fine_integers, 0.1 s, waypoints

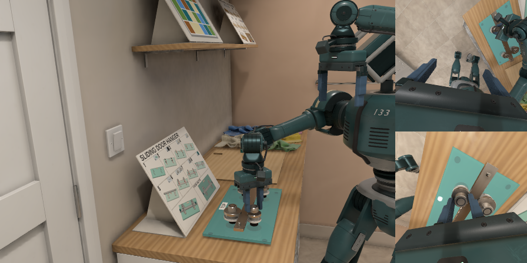R 526 -53 80, 0 1 -100, 100 -5 0, 33. L 389 148 434, 0 0 -100, 0 -100 0, 110. Base. Camera 1065 803 570, -38 -90 -23, -92 40 -5
52621,-5312,8040,-22763,-21555,-194,3349,38917,14827,43415,31407,13,12,11000,0,0,0

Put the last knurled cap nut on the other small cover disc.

52634,-5310,8042,-23312,-20878,-94,3824,38922,14799,43411,31409,12,8,11000,-30,-31,-1
